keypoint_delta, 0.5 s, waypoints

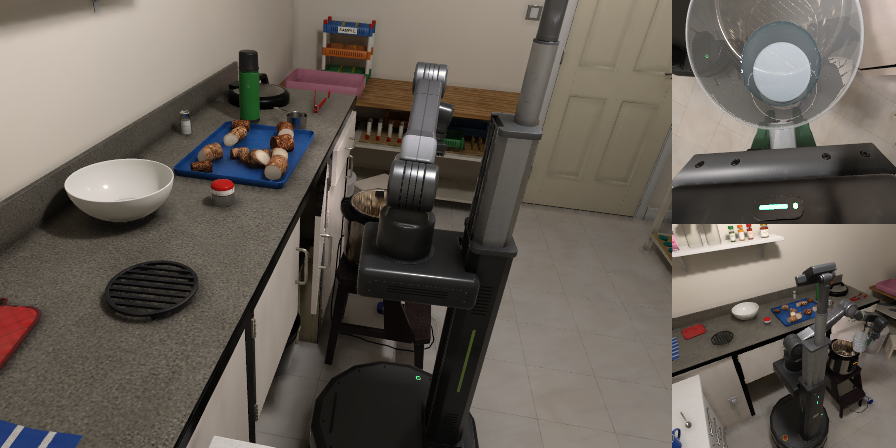R 393 769 1790, -18 98 -8, -42 0 91, 22. Base. Camera 1640, 3 50 86, 100 -6 0

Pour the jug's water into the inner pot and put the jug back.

R508503509489499519507499480 B500500500
